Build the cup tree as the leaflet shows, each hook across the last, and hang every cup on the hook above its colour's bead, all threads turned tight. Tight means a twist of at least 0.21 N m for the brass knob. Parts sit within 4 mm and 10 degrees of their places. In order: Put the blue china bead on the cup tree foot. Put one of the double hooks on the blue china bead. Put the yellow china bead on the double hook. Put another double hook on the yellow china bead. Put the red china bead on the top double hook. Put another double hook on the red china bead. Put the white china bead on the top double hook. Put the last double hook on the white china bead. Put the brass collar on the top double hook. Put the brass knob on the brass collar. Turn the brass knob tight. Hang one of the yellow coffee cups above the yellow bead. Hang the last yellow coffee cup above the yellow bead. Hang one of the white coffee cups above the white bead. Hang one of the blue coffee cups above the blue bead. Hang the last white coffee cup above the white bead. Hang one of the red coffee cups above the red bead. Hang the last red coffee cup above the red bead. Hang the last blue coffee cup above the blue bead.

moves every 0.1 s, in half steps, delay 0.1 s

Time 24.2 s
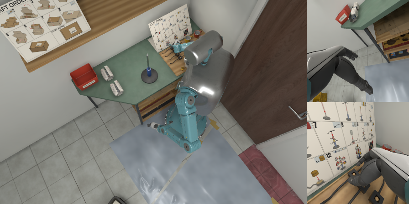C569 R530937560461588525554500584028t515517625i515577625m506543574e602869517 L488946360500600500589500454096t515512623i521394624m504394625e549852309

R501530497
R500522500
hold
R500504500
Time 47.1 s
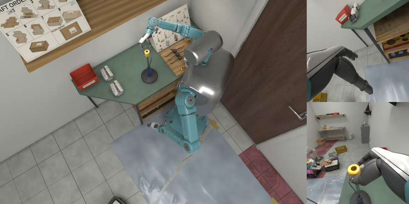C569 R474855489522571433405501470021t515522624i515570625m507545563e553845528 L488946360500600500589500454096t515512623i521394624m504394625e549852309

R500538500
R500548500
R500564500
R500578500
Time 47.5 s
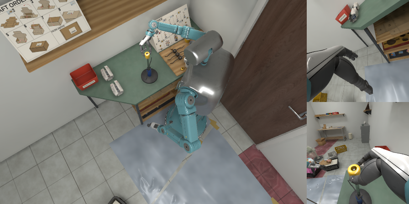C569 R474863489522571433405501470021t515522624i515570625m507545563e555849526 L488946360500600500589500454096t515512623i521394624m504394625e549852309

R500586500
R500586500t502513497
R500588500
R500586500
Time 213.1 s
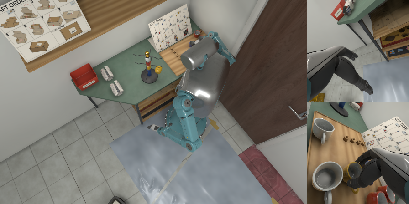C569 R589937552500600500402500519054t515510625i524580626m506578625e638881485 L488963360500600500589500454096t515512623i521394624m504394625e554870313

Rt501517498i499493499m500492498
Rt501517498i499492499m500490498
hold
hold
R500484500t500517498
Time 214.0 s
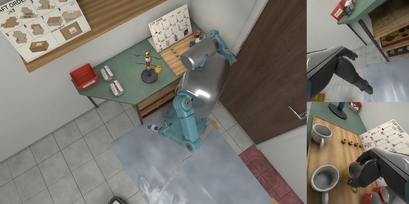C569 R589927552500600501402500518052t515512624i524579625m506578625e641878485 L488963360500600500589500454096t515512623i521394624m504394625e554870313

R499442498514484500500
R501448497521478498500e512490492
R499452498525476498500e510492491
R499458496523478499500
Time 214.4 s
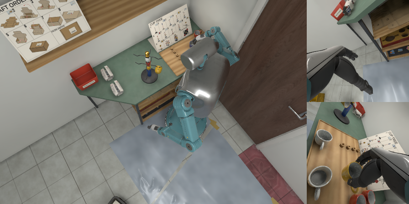C569 R589916552500599515400499504052t515512624i524579625m506578625e644876484 L488963360500600500589500454096t515512623i521394624m504394625e554870313

R501462497519480499500
R502468499514486500500
R499474498509490499500
R499484498504496499500
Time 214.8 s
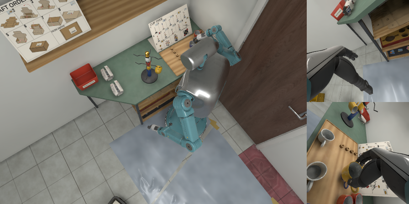C569 R589909552498597525400500493052t515512624i524579625m506578625e646874483 L488963360500600500589500454096t515512623i521394624m504394625e554870313

hold
hold
hold
B500503500
B500512500
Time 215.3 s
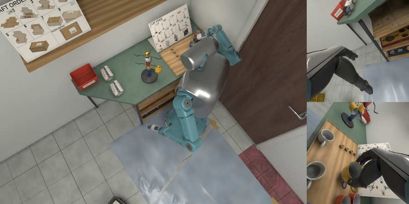C569 R589908552498597526400500493052t515512624i524579625m506578625e646873483 L488963359500600500589500454096t515512623i521394624m504394625e554870313

B500524500
R498496497 B501536500
B501547500
B501555500
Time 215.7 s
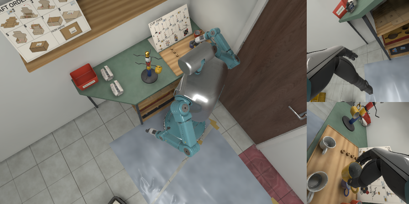C569 R582908539498597526400500493052t515512624i524579625m506578625e639873470 L481963347500600500589500454096t515512623i521394624m504394625e547870300

B501561500
B501563501
B501563501
B501560500
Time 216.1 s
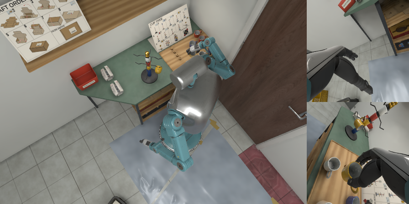C569 R568908515498597526400500493052t515512624i524579625m506578625e626873447 L469963322500600500589500454096t515512623i521394624m504394625e535870276

B501554500
B501546500
B501537500
B500525500
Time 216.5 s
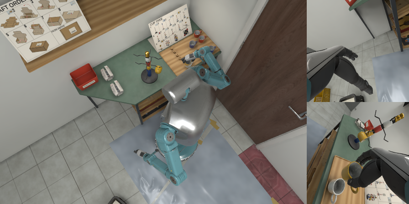C569 R558908496498596526400500493052t515512624i524579625m506578625e616873428 L458963304500600500589500454096t515512623i521394624m504394625e524870257

B500512500
hold
hold
hold
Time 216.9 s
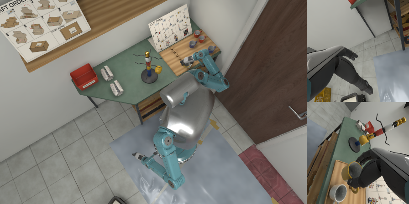C569 R557908494498597526400500493052t515512624i524579625m506578625e615873425 L457963302500600500589500454096t515512623i521394624m504394625e523870255

hold
hold
hold
hold
R495496496499496496500
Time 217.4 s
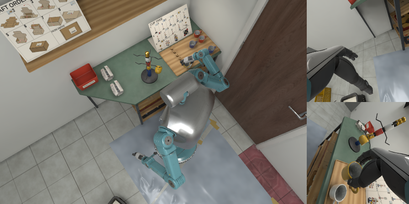C569 R557908494498597526400500493052t515512624i524579625m506578625e615873425 L457963301500600500589500454096t515512623i521394624m504394625e523870255

R488494489499492491500
R465498473496486486500
R443506454495480482500
R425512442494478480500
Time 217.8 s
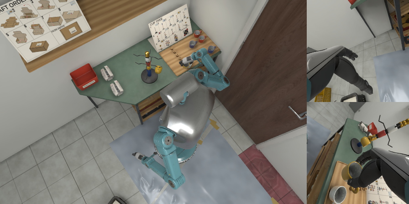C569 R553908490504597524401507485052t515512624i524579625m506578625e615872431 L457963301500600500589500454096t515512623i521394624m504394625e523870255

R415516434495478482500
R413520431496480483500
R411522429497480485500e456522556
R411524429497480488500e443528558
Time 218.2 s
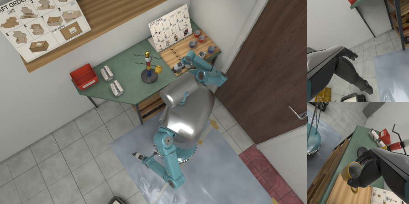C569 R536912476514596523407520470052t515512624i524579625m506578625e609874442 L457963301500600500589500454096t515512623i521394624m504394625e523870255

R413524431497482488500e433532557
R413526431498482489500e420534554
R411526432499480488500e407540541
R411526432501480490500e397544526
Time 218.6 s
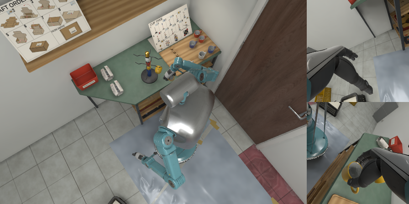C569 R517917462519595524414528458052t515512624i524579625m506578625e592882453 L457963301500600500589500454096t515512623i521394624m504394625e523870255

R410526430501480490500e391544510
R410528430502480492500e388542495
R409528433504478492500e389536485
R409528436507478493500e389530478
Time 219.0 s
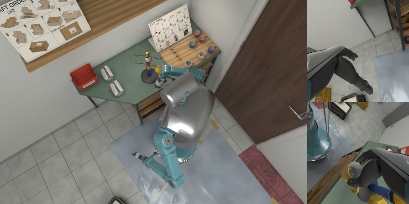C569 R499923448523593529423536447052t515512624i524579625m506578625e569890453 L457963301500600500589500454096t515512623i521394624m504394625e523870255

R407526440511478495500e391520474
R403524449518478498500e393512471
R401520460526478499500
R409512479533482502500
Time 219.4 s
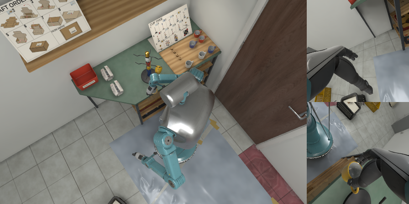C569 R479928437521588543434545440052t515512624i524579625m506578625e546893447 L457963301500600500589500454096t515512623i521394624m504394625e523870255

R419502501535488505500
R429492524536494507500
R436484541538496506500
R441476556539498508500
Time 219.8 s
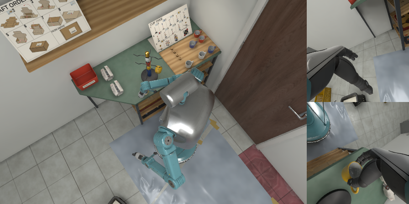C569 R462927439515574565437558449052t515512624i524579625m506578625e531890446 L457963301500600500589500454096t515512623i521394624m504394625e523870255

R445470568539502508500
R449466578536504507500
R450462584536504507500
R455460591536506507500
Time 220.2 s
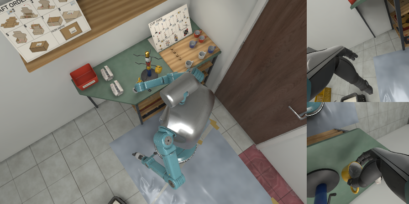C569 R450920455513554583433567467052t515512624i524579625m506578625e523884449 L457963301500600500589500454096t515512623i521394624m504394625e523870255

R458458591537506504500
R463458592536508503500
R468460589534508504500
R478470575531508503500
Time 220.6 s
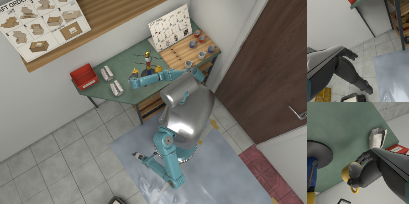C569 R442911474517532593430571489052t515512624i524579625m506578625e516877453 L457963301500600500589500454096t515512623i521394624m504394625e523870255

R487478559527506504500
R498488540516504502500
R508494526
R509498513
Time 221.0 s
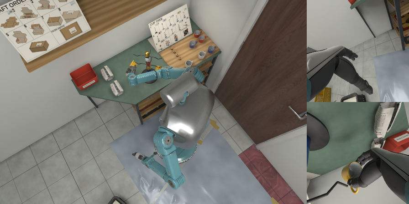C569 R440906486521517596429570503052t515512624i524579625m506578625e515875455 L457963301500600500589500454096t515512623i521394624m504394625e523870255

Rt499517498
hold
hold
R503504498503498498500
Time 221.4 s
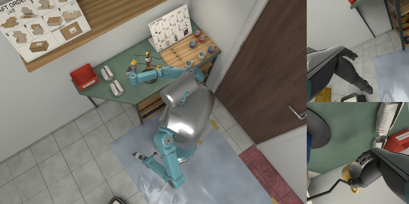C569 R441906487520517596429570502052t514512624i524579625m506578625e515875455 L457963301500600500589500454096t515512623i521394624m504394625e523870255

R508508494507498496500
R519514492504498495500
R528520491
R532524493
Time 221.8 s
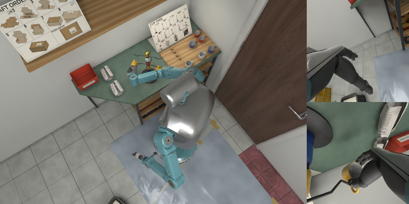C569 R443908486520515597431572503052t514512624i524579625m506578625e518877455 L457963301500600500589500454096t515512623i521394624m504394625e523870255

R533524495
R527522494
R521518495
R513516498
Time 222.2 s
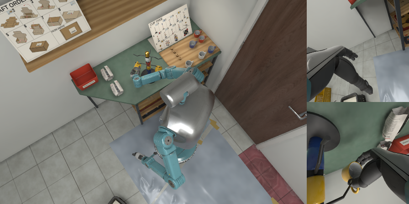C569 R450913485519515597431572503052t514512624i524579625m507578625e523880456 L457963301500600500589500454096t515512623i521394624m504394625e523870255

R509516499
hold
R500502500
Rt501517498
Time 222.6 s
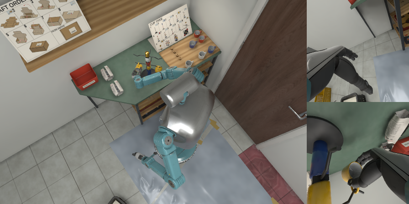C569 R451915484520515597431572503052t514512624i524579625m506578625e524880456 L457963301500600500589500454096t515512623i521394624m504394625e523870255

hold
hold
R500500500t500509499i500496500m500495499
Rt499500500i500499500m500499500
Rt500499500i500501500m500501500
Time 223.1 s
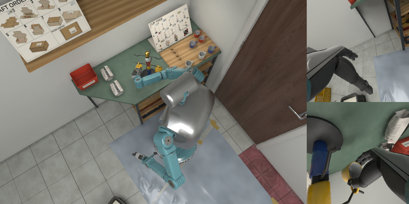C569 R451915484520515597431572503053t515511624i524579625m507578625e524880456 L457963301500600500589500454096t515512623i521394624m504394625e523870255

Rt500499500i500502500m500502500
Rt500499500i500503500m500502500
Rt500498500i500503500m500503500
Rt500497500i500503500m500503500
